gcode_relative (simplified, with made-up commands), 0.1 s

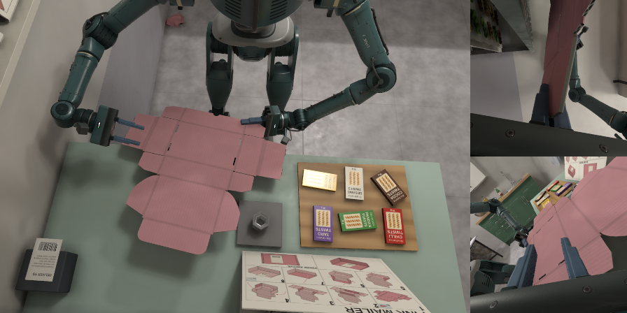R 465 -326 173, 12 96 -27, 89 -23 -40, 36. L 327 -15 20, 20 -97 13, -31 6 95, 3. Base. Camera 881 -19 1063, -38 -2 -93, -6 100 0

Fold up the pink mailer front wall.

T2 G91 G1 X-7.3 Y18.5 Z1.6 A-0.1 B-1.5 C-0.7 S0.0
